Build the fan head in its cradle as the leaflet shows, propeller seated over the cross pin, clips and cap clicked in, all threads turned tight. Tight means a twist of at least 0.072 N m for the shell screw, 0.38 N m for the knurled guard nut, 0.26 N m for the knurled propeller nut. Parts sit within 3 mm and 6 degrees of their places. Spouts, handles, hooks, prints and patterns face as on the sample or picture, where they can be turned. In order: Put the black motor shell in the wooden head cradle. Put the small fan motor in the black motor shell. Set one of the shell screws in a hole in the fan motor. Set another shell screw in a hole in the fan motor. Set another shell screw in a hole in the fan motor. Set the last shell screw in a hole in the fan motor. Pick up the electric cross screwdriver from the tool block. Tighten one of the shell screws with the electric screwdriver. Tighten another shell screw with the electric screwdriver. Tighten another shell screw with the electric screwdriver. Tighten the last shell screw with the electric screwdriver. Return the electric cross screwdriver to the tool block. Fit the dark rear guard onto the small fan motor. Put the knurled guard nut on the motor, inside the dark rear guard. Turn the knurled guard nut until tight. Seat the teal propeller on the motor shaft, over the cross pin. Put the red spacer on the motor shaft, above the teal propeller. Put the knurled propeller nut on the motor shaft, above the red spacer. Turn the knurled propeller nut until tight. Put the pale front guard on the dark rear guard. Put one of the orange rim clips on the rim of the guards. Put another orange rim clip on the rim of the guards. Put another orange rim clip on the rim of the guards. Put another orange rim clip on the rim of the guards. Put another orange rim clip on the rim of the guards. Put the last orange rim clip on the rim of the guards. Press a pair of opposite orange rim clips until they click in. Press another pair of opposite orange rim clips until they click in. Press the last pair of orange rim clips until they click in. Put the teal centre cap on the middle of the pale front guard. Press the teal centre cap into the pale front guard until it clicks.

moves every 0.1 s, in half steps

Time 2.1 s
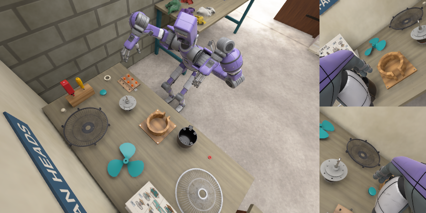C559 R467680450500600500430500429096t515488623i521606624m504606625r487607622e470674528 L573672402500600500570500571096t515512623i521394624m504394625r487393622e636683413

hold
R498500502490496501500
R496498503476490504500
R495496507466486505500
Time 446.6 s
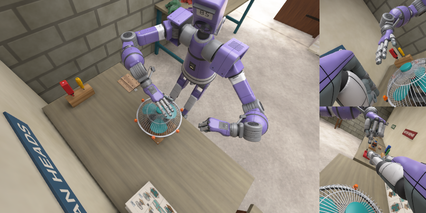C559 R514683359526595484558471424031t562600576i527641600m505649606r483636606e464655453 L563673323450586513583552479000t521456581i517452624m506456575r490460566e648680356

Rt496488509i490461525m499462519r500483511
Rt489473513i491429527m500412508r504430514
Rt478461508i496422514m502406470r507404481
Rt467455496i499448502m503436453r506425454
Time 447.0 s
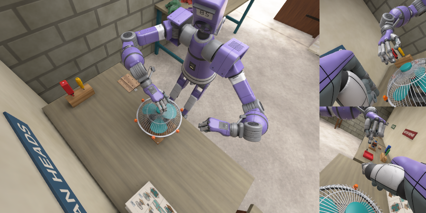C559 R514683359526595484558471424000t552584587i517589628m504584623r485593620e464655453 L563673323450586513583552479000t521456581i517452624m506456575r490460566e648680356

Rt476469493m502478464r504469452
Rt486482496r501495477
Rt496496497i500497499m500499494r500500492
R500504500t497497498i501495499m500500496
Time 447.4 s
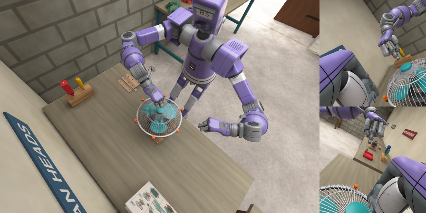C559 R514683359526595484558471424000t523547582i517553626m506543578r490540568e464655453 L563673323450586513583552479000t521456581i517452624m506456575r490460566e648680356

R502518500
R502532500
R502538500
R500536498
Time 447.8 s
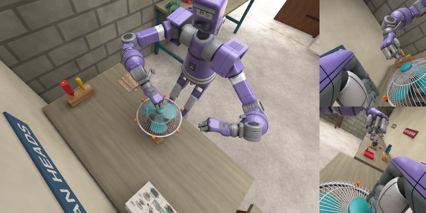C559 R514687359526595484558471424000t521545580i518548625m506543575r490540567e465658454 L563673323450586513583552479000t521456581i517452624m506456575r490460566e648680356

R500528498
R500520500
R500516500
R500516500
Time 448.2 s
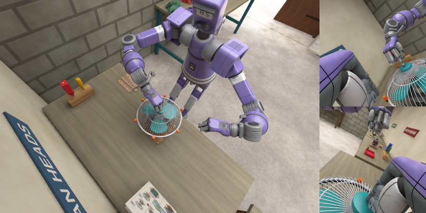C559 R514692358526595483558471424000t521544580i518548625m506543574r490540567e465660454 L563673323450586513583552479000t521456581i517452624m506456575r490460566e648680356

R500520500500500500500
R498522500
R498522502i499500500
hold
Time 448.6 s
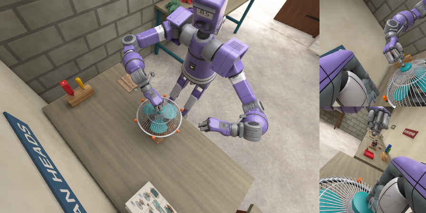C559 R514693359527595482558469424000t521544580i517548625m506543574r490540567e465661454 L563673323450586513583552479000t521456581i517452624m506456575r490460566e648680357

R500522500
hold
hold
R498524500
R498526500
R498528500
R498530500
hold
R498532500
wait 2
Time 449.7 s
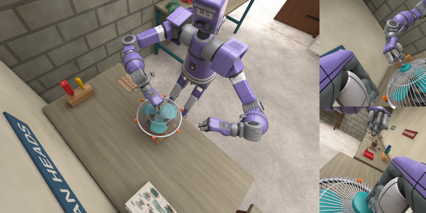C559 R514693358527594482558469425000t521544580i517548624m506543574r490540567e465662454 L564673323450586513583552479000t521456581i517452624m506456575r490460566e648680357

R500534500
hold
R498536500
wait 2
R498538500
hold
Ri499501500
hold
Ri499502501
R500534500i499501500
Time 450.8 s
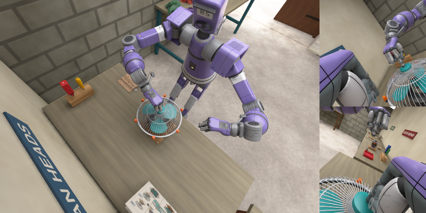C559 R514693358527594481558468425000t521544580i517548624m506543574r490540567e465662454 L564673323450586513583552479000t521456581i517452624m506456575r490460566e648680357

R498522500e500496498
R498506500i499501500
R498488500
R492468503i500499500
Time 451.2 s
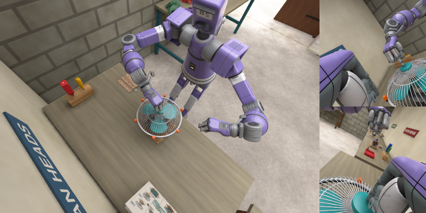C559 R514691359526595483558471424000t521544580i517549625m506543574r490540567e465660454 L563673322450586513583552479000t521456581i517452624m506456575r490460566e648680356

R465456521503504504500i500498499
R434462544503510508500i500499500
R409470556505512507500e478468570
R404476559507512507500i500499500
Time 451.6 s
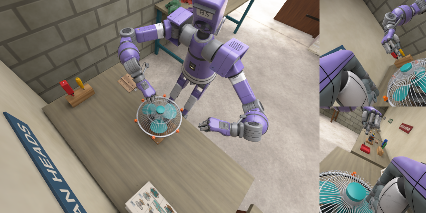C559 R500684367521596484554475420000t521544580i517548625m506543574r490540567e462655463 L563673323450586513583552479000t521456581i517452624m506456575r490460566e648680356

R400476561507514507500i500499500
R404480563507514509500
R404480563507514509500
R404480561507512509500e496478557
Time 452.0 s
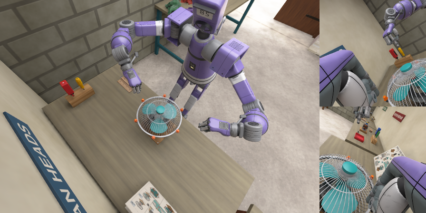C559 R480679380514598487547482414000t521544580i517547624m506543574r490540567e459651477 L563673323450586513583552479000t521456581i517452624m506456575r490460566e648680357

R404480563507512507500e498478553
R405480565509512507500e501480550
R407482566509514507500e503484544
R407482566509514507500e504484542
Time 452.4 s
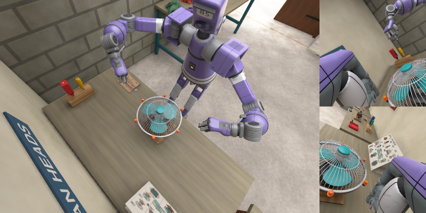C559 R460675394508599491540489409000t521544580i517547624m506543574r490540566e460646487 L563673323450586513583552479000t521456581i517452624m506456575r490460566e648680357

R407486568509514507500e504486538
R407482568509512507500e505486532
R409486568509512507500e506488527
R411488568509512507500
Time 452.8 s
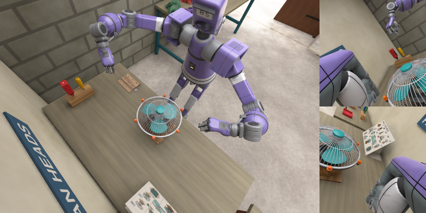C559 R441671408503600496532495405000t521544580i517547624m506543574r490540566e460644494 L563673323450586513583552479000t521456581i517452624m506456575r490460566e648680356

R424498560509512507500
R438506548507510505500
R465506525
R487504508
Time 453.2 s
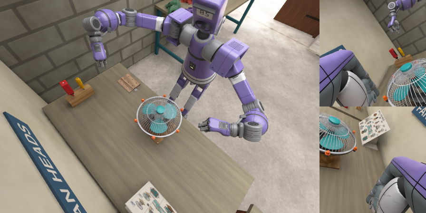C559 R430672416500600499527499404000t521544580i517547624m506543574r490540566e461643497 L563673323450586513583552479000t521456581i517452624m506456575r490460566e648680357

hold
hold
hold
Li500499500
Lt500500508i499491503m500500504r500501501
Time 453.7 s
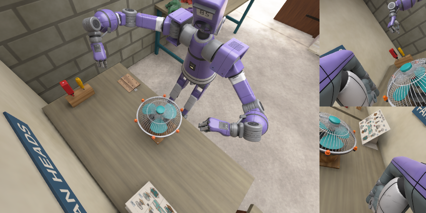C559 R430672416500600500527500404000t521544580i517547624m506543574r490540566e461643497 L563673323450586513583552479000t521456581i517453624m506456575r490460566e648680357

Lt498509529i498473505m499496522r499502513
Lt496533542i499455502m498474542r498492537
Lt495551533i504452498m499448544r497454553
Lt497545515i505466496m500448527r498438540
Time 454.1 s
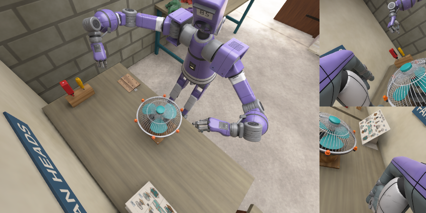C559 R430672416500600500527500404000t521544580i517547624m506543574r490540566e461643496 L563673323450586513583552479045t517484623i517413628m505433617r488451606e648680357

Lt498528501i504481496m499462508
Lt499512498m500482500r501476500
Lr500488498
Lr500492499
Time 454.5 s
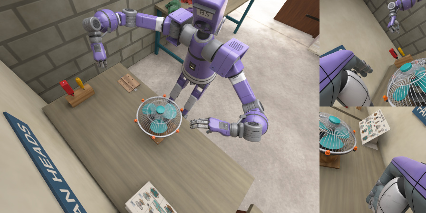C559 R430672416500600500527500404000t521544580i517547624m506543574r490540566e461643496 L563673323450586513583552479096t515512623i521395625m504394626r488396622e648680357

Ri500502501
Rt500501507i499510503m500500504
Rt498493527i497528505m499502520r500499513
Rt496470542i501546502m498522542r499509538
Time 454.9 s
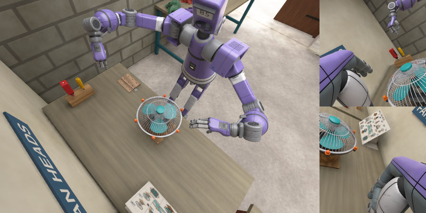C559 R430672416500600500527500404000t521545590i516558627m506543581r490539569e461643496 L563673323450586513583552479096t515513623i521395625m504394626r488393622e648680357

Rt495447534i503544498m498555544r498545553
Rt496452517i505532496m499553529r498562540
Ri504516496m500539509
Rt499489498m500518500r500527501
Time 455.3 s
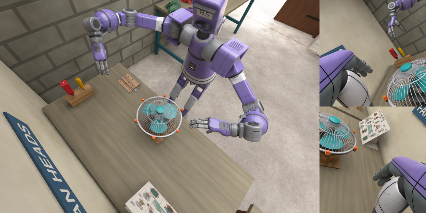C559 R430672416500600500527500404094t515492624i520603625m504598626r488595623e461643496 L563673323450586513583552479096t515513623i521395625m504394626r488393622e648680357

Rr500512498
hold
hold
Rr500501500
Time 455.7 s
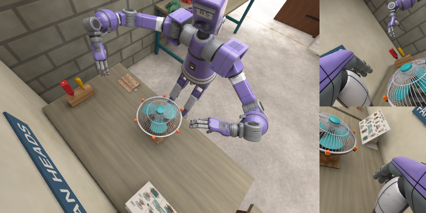C559 R430672416500600500527500404096t515488623i521606624m504606625r488607621e461643496 L563673323450586513583552479096t515513623i521395625m504394626r488393622e648680357

hold
hold
hold
hold
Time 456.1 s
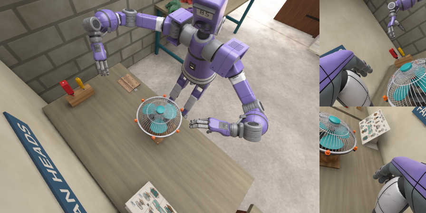C559 R430672416500600500527500404096t515488623i521606624m504606625r488607622e461643496 L563673323450586513583552479096t515513623i521395625m504394626r488393622e648680357

hold
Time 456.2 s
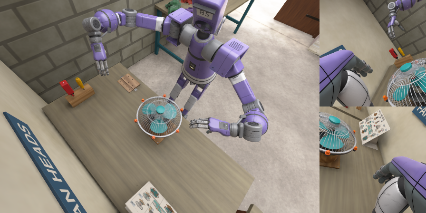C559 R430672416500600500527500404096t515488623i521606624m504606625r488607622e461643496 L563673323450586513583552479096t515513623i521395625m504394626r488393622e648680357

hold
hold
hold
hold
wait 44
done
